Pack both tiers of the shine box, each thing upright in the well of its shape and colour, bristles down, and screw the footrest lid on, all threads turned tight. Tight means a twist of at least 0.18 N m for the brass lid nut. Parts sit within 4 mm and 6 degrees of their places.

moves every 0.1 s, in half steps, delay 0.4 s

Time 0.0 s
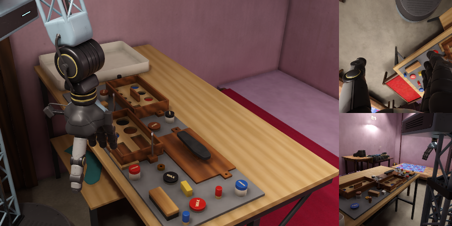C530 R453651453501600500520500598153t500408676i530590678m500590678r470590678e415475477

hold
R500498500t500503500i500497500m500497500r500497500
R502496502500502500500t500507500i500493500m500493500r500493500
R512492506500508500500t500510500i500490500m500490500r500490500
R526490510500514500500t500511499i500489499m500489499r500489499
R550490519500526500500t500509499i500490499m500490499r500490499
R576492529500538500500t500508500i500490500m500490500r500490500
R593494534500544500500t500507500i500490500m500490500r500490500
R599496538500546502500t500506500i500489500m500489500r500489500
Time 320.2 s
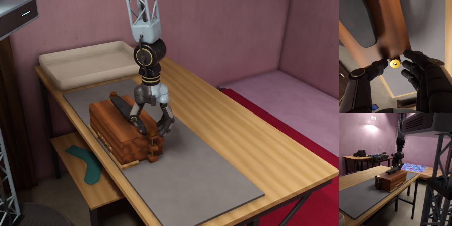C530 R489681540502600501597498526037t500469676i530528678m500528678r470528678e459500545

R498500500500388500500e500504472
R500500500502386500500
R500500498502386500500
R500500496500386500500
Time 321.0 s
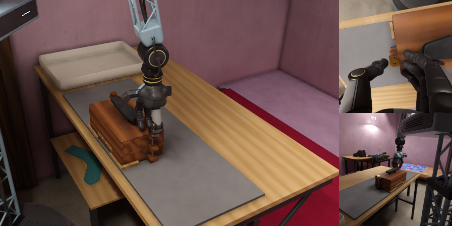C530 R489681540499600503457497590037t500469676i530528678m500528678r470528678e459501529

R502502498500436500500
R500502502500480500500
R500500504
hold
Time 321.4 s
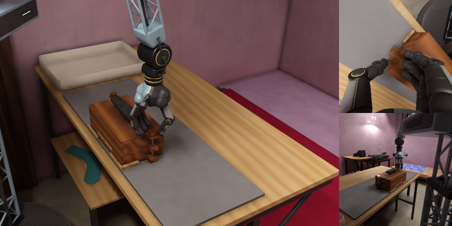C530 R489681541497600501403497525037t500469676i530528678m500528678r470528678e458503520

hold
R500500500500500500500
hold
R500500498
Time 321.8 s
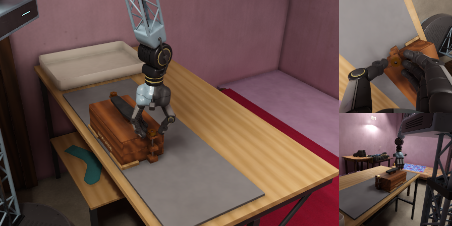C530 R489682541497600500400497507037t500469676i530528678m500528678r470528678e458504516

R498500496
hold
hold
hold
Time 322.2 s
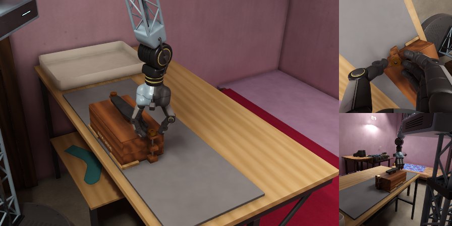C530 R489682541497600500400497507037t500469676i530528678m500528678r470528678e458504516

Rt500503500i500497500m500496500r500497500
Rt500507500i500494500m500493500r500494500
Rt500510500i500491500m500495500r500490500
Rt500505500i500496500m500495500r500496500
Rt500505500i500496500m500498500r500496500
Rt500501499i500501500r500501500
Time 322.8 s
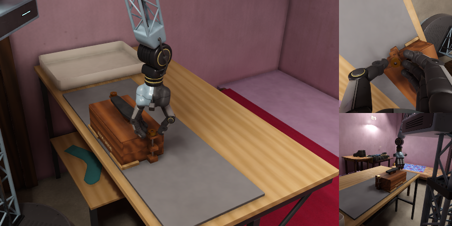C530 R489682540497600500400497507036t500469676i530528678m500528678r470528678e458504516

R500500500t500506498i500498500m500496499r500498500
Rt500511496i500496499m500494498r500495499
Rt500514495i500494498m500492497r500494498
Rr500495498
R498500500500526500500i500496499m500490497r500496499
R498500498500574500500e503490534
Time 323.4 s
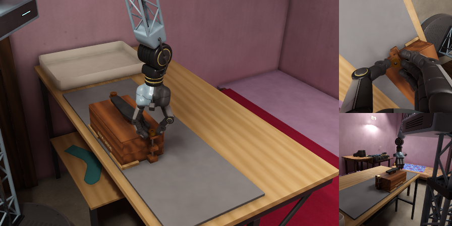C530 R489682540497600500400497507024t500476676i530521678m500523679r470520678e458504516

R496498498500606500500
R496498500498614500500t500512496
R496500500498616500500
R496500500500616500500m500489497
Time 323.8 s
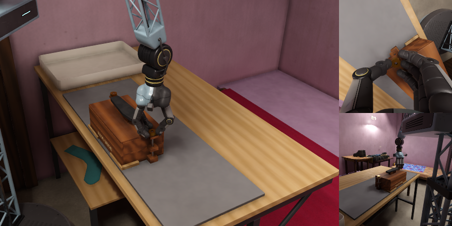C530 R489682540497600501402497522022t500478675i530515676m500523678r470514676e458504517

R496498502500616500500
R496498502498616500500
R496500504498616500500i500499500r500499500
R498500504500616500500
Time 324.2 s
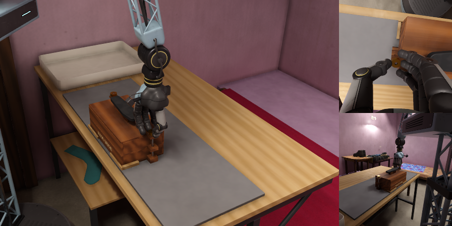C530 R489682540499600502444497583022t500478675i530514676m500523678r470513676e459502526

R498500502500616500500
R500500504500614500500t500512496m500488497
R500500504498614500500m500488496
R500500504498616500500
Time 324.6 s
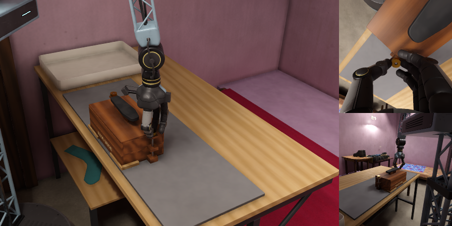C530 R489682540501600502538497592021t500479675i530514676m500523679r470513676e459501534

R502500502500616500500t500511496e501502552
R502500502500614500500
R502500502500620500500
R502500502498618500500
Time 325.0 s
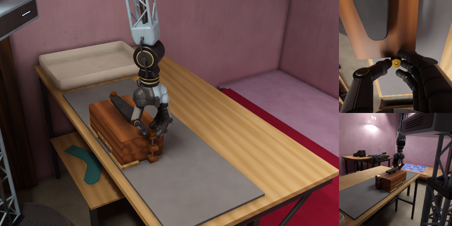C530 R488682540503600501595497530021t500479675i530513676m500523679r470512676e460500542

R502500500498612500500t500510497
R502500500498606500500
R502500498500602500500r500501500
R502500498500598500500
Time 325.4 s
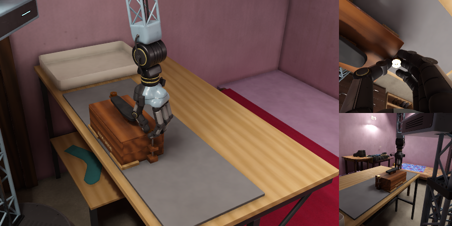C530 R488682540502600499583498445021t500479675i530513676m500524679r470512676e460501553

R500500498498592500500
R500500498498588500500t500509497i500501501m500489497
R500500498500586500500
R500500496500584502500t500508497e493526552
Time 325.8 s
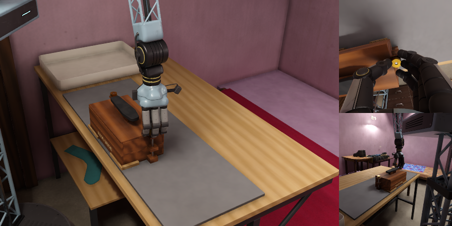C530 R489682540500600498517498402022t500479676i530513676m500524679r470513676e459504568

R498500498498584502500
R498500498498584500500
R498500498500584500500i500501500r500501501e495520534
R498500498500584502500
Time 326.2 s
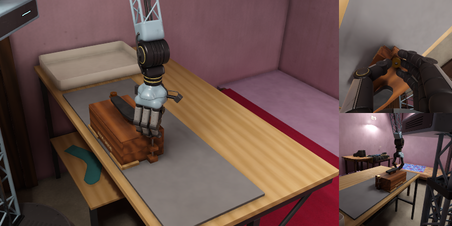C530 R489682540499600499452498412022t500479676i530514677m500523679r470513676e457509580

R498502498498584502500m500490497
R496502500498558500500
R496500498500524500500
hold
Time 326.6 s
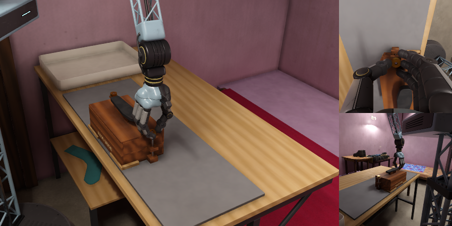C530 R489682540498600500409498459022t500479676i530514677m500523679r470514676e456514590

hold
Rt500505498m500493498
Rt500501500m500498500
Rt500499500m500501500
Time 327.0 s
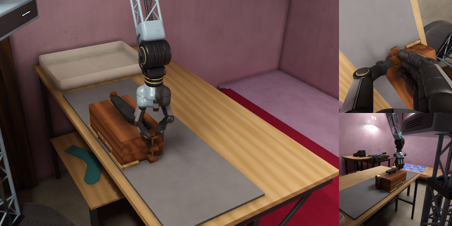C530 R489682540498600500400498494022t500478676i530515677m500523679r470514677e456516593

Ri500501500r500501500
Ri500502500m500501500r500502500
Rt500499500m500502500
Rt500497500i500505500m500504500r500505500
R500500500t500493499i500510500m500507499r500511500
Rt500491499i500510501m500505499r500511501
Rt500495499i500508501m500502499r500509501
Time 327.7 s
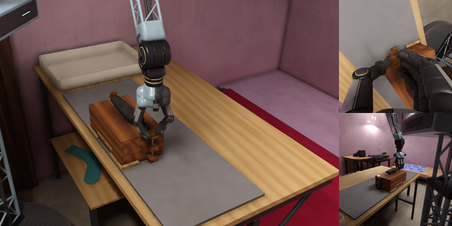C530 R489682540497600500400497493025t500476676i530516677m500524679r470515677e456516593

R500500500t500498500m500499500
hold
R500500500500490500500
R498498500500456500500t500501500i500501500
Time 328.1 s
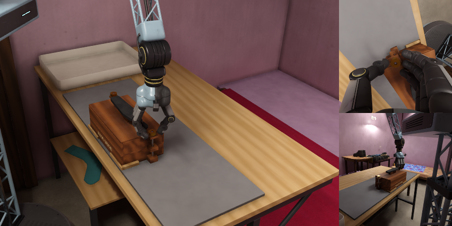C530 R489682540497600500400497493036t500471676i530524677m500530678r470524677e456516593

R498498500500428500500e502484484
R498496500500418500500e502482480
R498496500502416500500e502478476
R498498500502414500500
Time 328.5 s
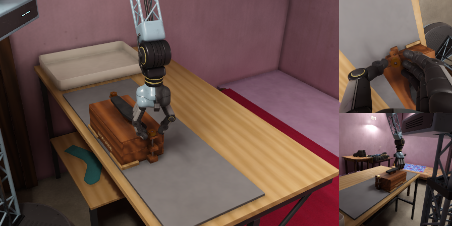C530 R489682540497600500401497485037t500469676i530528678m500529678r470528678e456516593

R500498498500414500500
R500498498500416498500e505478460
R500500500502416500500
R500500500500414500500
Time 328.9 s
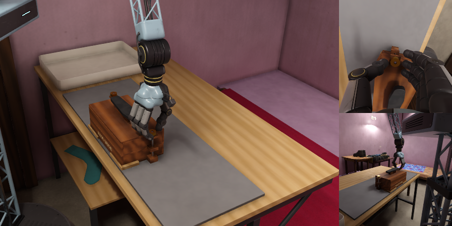C530 R488682540498600498429497430037t500469676i530528678m500529678r470528678e456512588

R500498500500414500500
R500498500502410500500
R500498500502404500500
R500500498502400500500
